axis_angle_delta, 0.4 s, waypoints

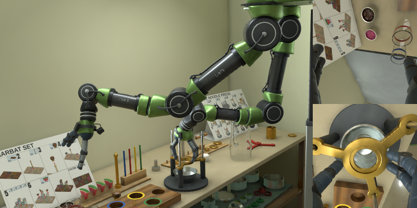R 480 20 127, -1 -1 -100, -100 0 1, 72, tips 0 -46 146, 12 43 146, -12 43 146. L 728 506 275, 47 14 -87, -80 49 -35, 126, tips 0 75 145, 12 -74 147, -12 -74 147. Base. Camera -222 1636 744, 45 -87 -20, -89 -45 -5

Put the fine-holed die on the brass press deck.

right position: -0.1 0.0 1.5; gripper: 7.0; thumb: 0.0 0.1 0.0; index: 0.0 0.1 0.0
left position: 0.0 0.0 0.0; rotation: 0.91 -0.42 -0.01 0.1
base: 0.0 0.0 0.0
